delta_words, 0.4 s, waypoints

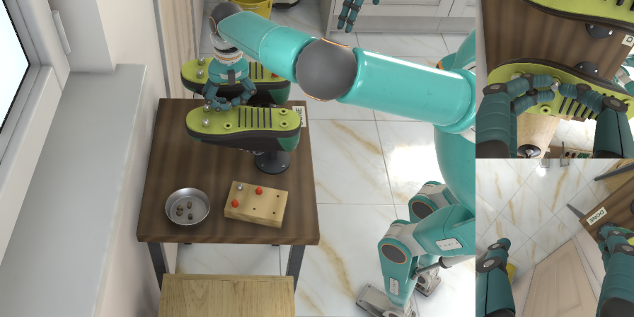R 314 711 1064, 0 100 0, -65 0 -76, 126, tips 0 -75 146, 12 74 147, -12 74 147. L -16 807 824, 0 100 0, 98 0 20, 6, tips 0 14 130, 12 -11 131, -12 -7 131. Base. Camera 971, 0 77 64, 100 -1 0

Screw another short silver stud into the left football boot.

R left 1 down 1 tipaway 0 L left 1 away 1 ccw 1 open 7t500504500i500496500m500496500 B500500500
